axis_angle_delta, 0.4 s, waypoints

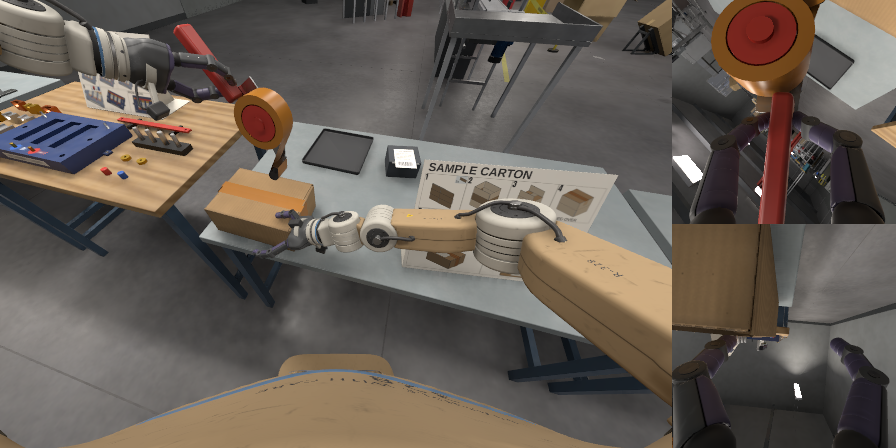R 438 175 111, 30 84 -45, -95 31 -5, 104, tips 0 -61 146, 0 60 147. L 582 220 408, 60 -65 -47, 23 70 -68, 15, tips 0 15 145, 0 -17 147. Base. Head 0 52. Camera 95 1 591, 61 0 -79, 0 -100 0

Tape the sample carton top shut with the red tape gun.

right position: 0.0 -0.1 1.9; rotation: -0.14 0.98 0.11 3.5; gripper: 9.7; thumb: 0.0 0.5 0.1; index: 0.0 -0.5 0.0
left position: 0.2 0.2 -0.1; rotation: -0.93 0.36 0.01 0.4; gripper: 0.0; thumb: 0.0 -2.7 -1.4; index: 0.0 4.4 -3.1
base: 0.0 0.0 0.0
head: -0.2 0.1
